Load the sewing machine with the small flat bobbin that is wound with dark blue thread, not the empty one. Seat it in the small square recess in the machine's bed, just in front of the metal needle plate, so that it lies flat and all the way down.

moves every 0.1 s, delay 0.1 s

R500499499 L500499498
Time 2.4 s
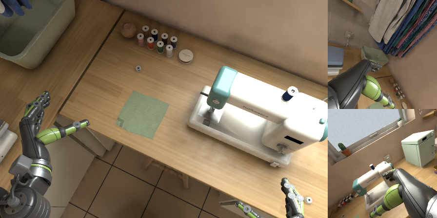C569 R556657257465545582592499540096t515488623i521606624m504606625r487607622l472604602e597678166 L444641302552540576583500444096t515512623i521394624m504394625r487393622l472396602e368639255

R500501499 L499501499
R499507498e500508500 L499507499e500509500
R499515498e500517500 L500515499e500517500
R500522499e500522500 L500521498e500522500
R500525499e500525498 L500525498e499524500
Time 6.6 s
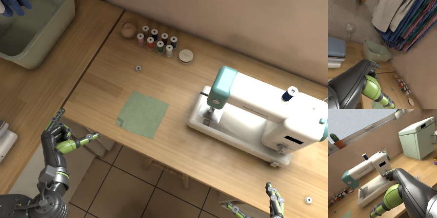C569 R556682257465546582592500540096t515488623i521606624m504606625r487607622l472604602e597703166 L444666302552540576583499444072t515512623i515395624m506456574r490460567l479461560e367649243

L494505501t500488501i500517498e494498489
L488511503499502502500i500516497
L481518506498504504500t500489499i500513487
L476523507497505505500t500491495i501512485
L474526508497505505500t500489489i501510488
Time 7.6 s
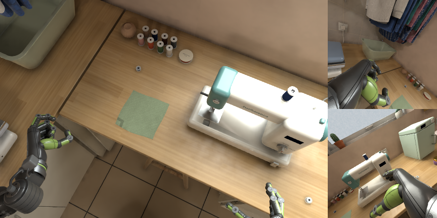C569 R555682257465546582592499540096t515488623i521606624m504606625r487607622l472604602e597703166 L427686308556552564573505432027t516483608i516425608m506456574r490460566l479461560e353695241

L485534521497506507500t500493496i500506498m500500499r500500499l500500499e507547487
L490536528497507507500t500505497i499495502m500500501r500500501l500500501
L502533534496507508500t500500499
L512527537497507507500
L516520534497507506500e506485519
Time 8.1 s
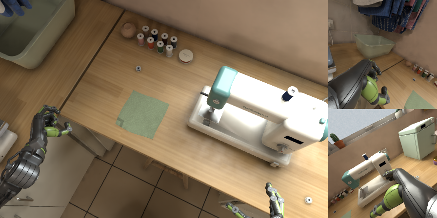C569 R555682257465546582592499540096t515488623i521606624m504606625r487607622l472604602e598703166 L422704321557563553562509422024t516481607i517429607m506456574r490460566l478461559e356716239

L518517531497506506500e518503525
L523515533497506506500e530516531
L529514536497507506500e537517534
L532514537497508507500
L533513537496508507500
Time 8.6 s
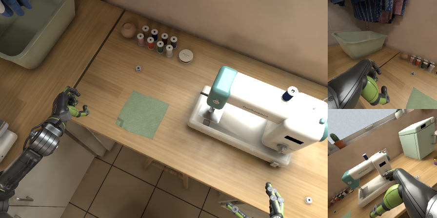C569 R555682257465546582592499540096t515488623i521606624m504606625r487607622l472604602e597703166 L434716340555573541550510414022t516479607i517427608m506456574r490460566l478461560e368718254

L534512537497506506500
L534512536499503503500
L534513534500501501500
L533514534
L532514534
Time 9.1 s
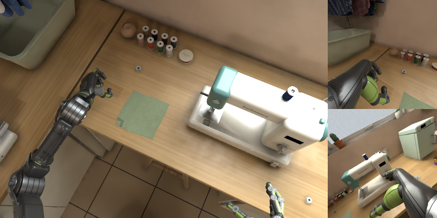C569 R556682257465546582592500539096t515488623i521606624m504606625r487607622l472604602e597703166 L452724360552580531540510409022t516479607i517427608m506456574r490460566l478461560e392722269

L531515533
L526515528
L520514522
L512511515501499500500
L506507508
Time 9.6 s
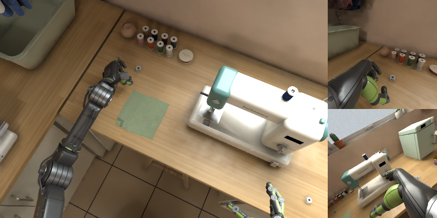C569 R556682257465546582592500539096t515488623i521606624m504606625r487607622l472604602e597703166 L468734377552580531540510409022t516479607i517427608m506456574r490460566l478461560e414719275

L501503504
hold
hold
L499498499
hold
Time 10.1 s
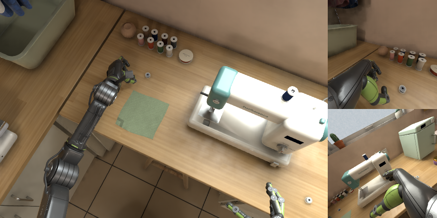C569 R556682257465546582592500540096t515488623i521606624m504606625r487607622l472604602e598703166 L470736380551580532541510409022t516479607i517427608m506456574r490460566l478461560e418719276

hold
L504498496
L509497493
L515497488
L520497485e503503499
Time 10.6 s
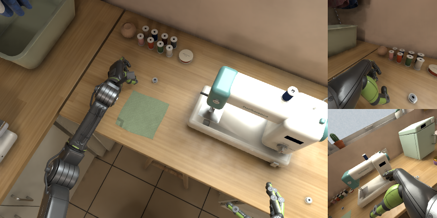C569 R556682257465546582592500540096t515488623i521606624m504606625r487607622l472604602e598703166 L471736378551580532541511409022t516479607i517427608m506456574r490460566l478461560e418719276

L521497485
L518497487
L513498490500500499500
L508498494
L503498497
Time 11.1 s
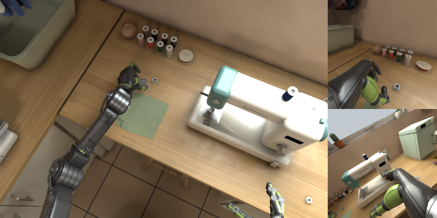C569 R556682257465546582592500540096t515488623i521606624m504606625r487607622l472604602e598703166 L481735371552579532541510409022t516479607i517427608m506456574r490460566l478461560e420721275

hold
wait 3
L498498499
L498497498
hold
hold
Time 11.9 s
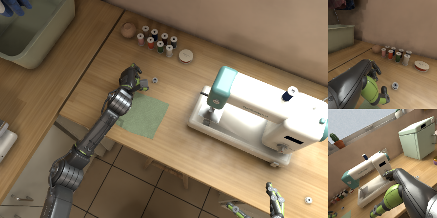C569 R556682257465546582592500540096t515488623i521606624m504606625r487607622l472604602e598703166 L482735371552579532541510409022t516479607i517427608m506456574r490460566l478461560e420722275

hold
L504501501
L509503501
L514505501
L516507502
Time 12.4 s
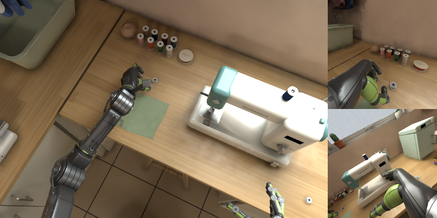C569 R556682257465546582592500540096t515488623i521606624m504606625r487607622l472604602e598703166 L485736371552579532541510409022t516479607i517427608m506456574r490460566l478461560e422722275

L515509502
L513509502t501495500i500505500
L511508501
L507507500i501505500
L504505500i500503500
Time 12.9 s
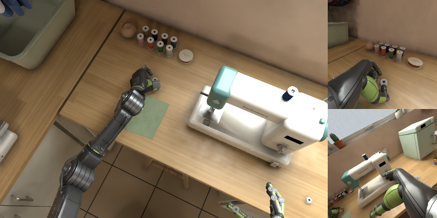C569 R556682257465546582592500540096t515488623i521606624m504606625r487607622l472604602e598703166 L492741373552579532541510409018t517476607i517430608m506456574r490460566l478461560e430721275

L501503500i500502500
Lt500501500
L500499499t500500499i500503499m500500499r500500499l501500499
Lt501497500i501505500m499500500r499500500l501500500
Lt501495500r499500500
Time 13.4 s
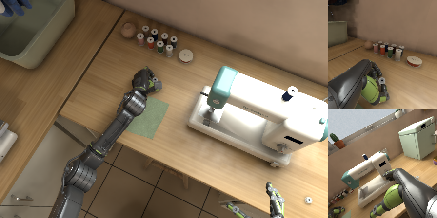C569 R556682257465545582592500540096t515488623i521606624m504606625r487607622l472604602e598703166 L493743373552579532541510409014t517474606i517434607m506456574r490460566l479461559e431721274

L499499499i500504500m500500501r500500501
Lt500497500i500505500
Lt500498500i500505500
Lt499498500i500502500
Lt500500499i500501499r500500499
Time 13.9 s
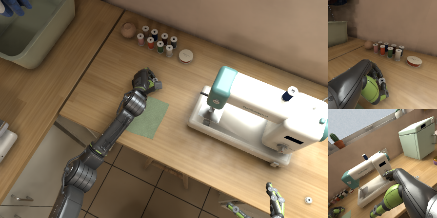C569 R556682257465545582592500540096t515488623i521606624m504606625r487607622l472604602e598703166 L493743373552579533541510409006t518469607i518440608m506456574r490460567l479461560e431721274

Lt500497498i501503498m500500497r500500497l500500497
hold
Lt501496498i501505498m500500497r500500497
Lt500498499i500504499m500500497r500500497l501500498
Lt500499499m500500497r500500497l500500498
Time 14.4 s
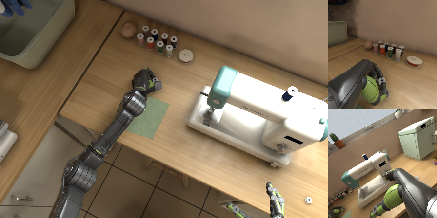C569 R556682257465546582592500540096t515488623i521606624m504606625r487607622l472604602e598703166 L493743373552579532541510409006t518469606i518440608m506456571r490460563l479461557e431721274

Lm500500497l500499498
Lr500499498
L499495499
L500490498
L502482496
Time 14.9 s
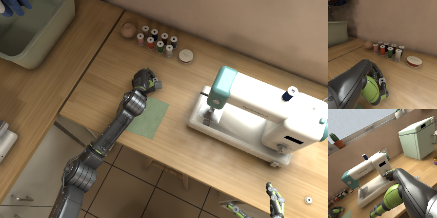C569 R556682257465546582592500540096t515488623i521606624m504606625r487607622l472604602e598703166 L493742373552579532541510409006t518469607i518440609m506456568r490459560l479460555e431721274

L505478491500501500500
L510475483
L515475475500502500500
L520477469500502500500e500501499
L523481465500502500500t499498499i501504498e503501499
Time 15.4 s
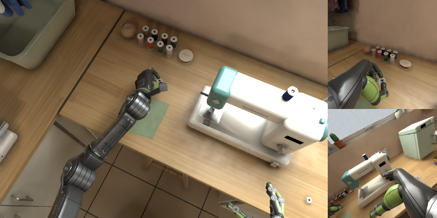C569 R556682257465545582592500540096t515488623i521606624m504606625r487607622l472604602e598703166 L499730364553579532539511409006t518469607i518440609m506456568r490459560l479460555e431720275

L525484463500502500500i501505497
L526487461500502500500t499497498m500499499r500499499l500500499
L526489461500502500500m500499498r499499498l500499498
L526492462500502500500t500496498i501506497m500500497
L527495461499502500500m500500497r500499498l500499498
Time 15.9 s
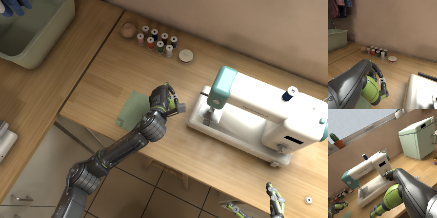C569 R556682257465546582592500540096t515488623i521606624m504606625r487607622l472604602e598703166 L513723343553579530536511407006t518469607i518440608m506455566r490458559l478459553e435723273

L527496462499502500500t500497498i501505497r500499498e517502495
L527498465500502500500t500498498i501504498r500500499e517501495
L526501469m500500502r500501501l501501501e518502493
L523504475m500500503r500501502l501501502
L518505482t499499499r500500503
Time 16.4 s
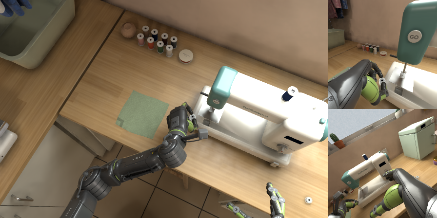C569 R556682257465545582592500540096t515488623i521606624m504606625r487607622l472604602e598703166 L528722324554579529533511406006t518469607i518440608m506456565r490458558l478459552e444725270

L512506488
L507504493
hold
L500500499
hold
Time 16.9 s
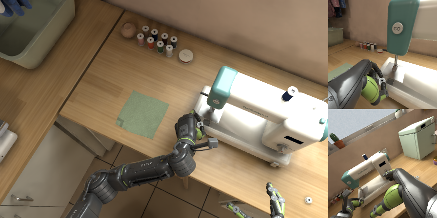C569 R556682257465545582592500540096t515488623i521606624m504606625r487607622l472604602e597703166 L534725320554579528533511406006t518469607i518440608m506456567r490458560l479460554e449726267

hold
L503498501
L507499504
L510500505
L511500505
L508501504
